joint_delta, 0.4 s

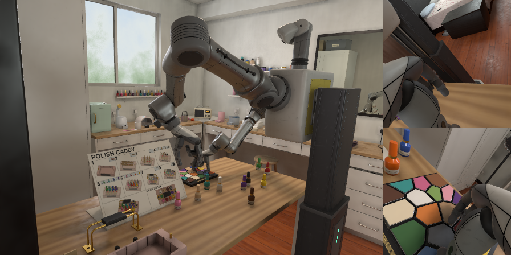R joints 64 34 -109 93 5 -30 106, 582 9 27, -8 19 -98, 87 49 2, 27, tips 15 20 122, 17 79 123, 7 47 80, -11 44 71. L joints 49 113 -73 138 128 -72 -116, 248 435 263, -2 -2 -100, 76 65 -2, 33, tips 13 -17 134, 17 -85 136, 7 -47 80, -11 -43 71. Torso joints 848. Base. Camera -408 1081 579, 70 -69 -19, -70 -71 3

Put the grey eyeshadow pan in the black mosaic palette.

R554559490595530477498511t498492506i499510506m500500500r500499500 L500501500501500501500501t500500500i500500500m500500500r500500500 B500500500
